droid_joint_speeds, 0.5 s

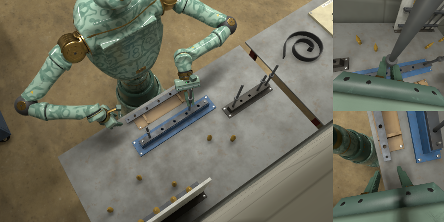R joints 29 72 -48 134 98 -83 -12, 299 -238 90, 0 34 -94, 100 0 0, 47. L joints 66 42 -80 132 50 -91 95, 464 88 190, 71 -28 -65, -37 -93 -1, 11. Torso joints 388. Base. Camera 868 -253 1394, -33 17 -93, 55 83 -4

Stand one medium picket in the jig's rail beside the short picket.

[0.01, 0.00, 0.00, 0.01, 0.01, -0.01, 0.01, 0.57, 0.09, -0.60, -0.10, -0.38, 0.02, 0.14, -0.24, 1.00, -0.003, 0.000, 0.000, 0.000]
